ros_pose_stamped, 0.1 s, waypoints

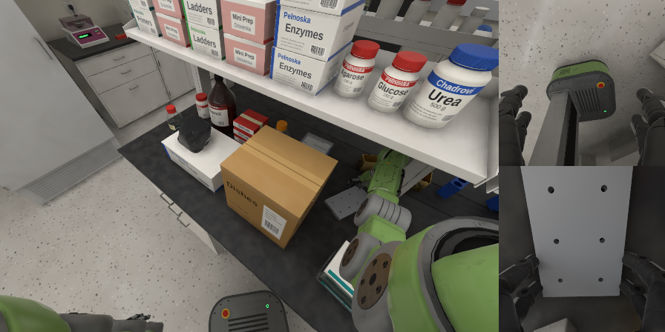R 473 -581 918, 0 0 -100, 96 29 0, 94, tips 18 -57 147, 18 53 147, -18 53 147, -18 -57 146. L 98 435 695, -7 -28 -96, 97 -26 0, 126, tips 18 74 147, 18 -74 147, -18 -74 147, -18 74 147. Base. Head -8 51. Camera 107 -12 1688, 62 -9 -78, -14 -99 0
right_pose: {position: {x: 0.4727, y: -0.5806, z: 0.9176}, orientation: {x: -0.595, y: -0.804, z: 0.000, w: 0.001}}
right_gripper: {position: 0.0940}
right_thumb: {thumb_x: 0.0184, thumb_y: -0.0568, thumb_z: 0.1473}
right_index: {index_x: 0.0184, index_y: 0.0532, index_z: 0.1468}
right_middle: {middle_x: -0.0184, middle_y: 0.0531, middle_z: 0.1468}
right_ring: {ring_x: -0.0184, ring_y: -0.0567, ring_z: 0.1464}
left_pose: {position: {x: 0.0977, y: 0.4352, z: 0.6945}, orientation: {x: 0.785, y: 0.602, z: -0.116, w: 0.091}}
left_gripper: {position: 0.1261}
left_thumb: {thumb_x: 0.0184, thumb_y: 0.0740, thumb_z: 0.1466}
left_index: {index_x: 0.0184, index_y: -0.0741, index_z: 0.1465}
left_middle: {middle_x: -0.0184, middle_y: -0.0741, middle_z: 0.1465}
left_ring: {ring_x: -0.0184, ring_y: 0.0740, ring_z: 0.1466}
base: {forward: 0.0000, left: 0.0000, turn_left: 0.000}
head: {pan: -0.141, tilt: 0.898}

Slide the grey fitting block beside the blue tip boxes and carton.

right_pose: {position: {x: 0.4994, y: -0.5588, z: 0.9176}, orientation: {x: -0.599, y: -0.801, z: -0.001, w: 0.000}}
right_gripper: {position: 0.0790}
right_thumb: {thumb_x: 0.0185, thumb_y: -0.0378, thumb_z: 0.1475}
right_index: {index_x: 0.0184, index_y: 0.0214, index_z: 0.1446}
right_middle: {middle_x: -0.0184, middle_y: 0.0213, middle_z: 0.1438}
right_ring: {ring_x: -0.0184, ring_y: -0.0201, ring_z: 0.1443}
left_pose: {position: {x: 0.0974, y: 0.4349, z: 0.6947}, orientation: {x: 0.783, y: 0.603, z: -0.120, w: 0.091}}
left_ring: {ring_x: -0.0184, ring_y: 0.0741, ring_z: 0.1465}
base: {forward: -0.0001, left: -0.0002, turn_left: 0.000}
